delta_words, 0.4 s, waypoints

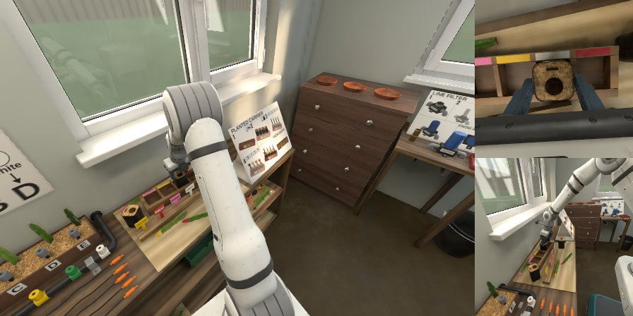R -263 619 638, -19 96 21, 74 0 67, 58. Camera 730, 0 64 77, 100 0 0

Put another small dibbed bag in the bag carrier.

R right 59 up 54 near 13 tipnear 1 ccw 4 tipright 1 open 20
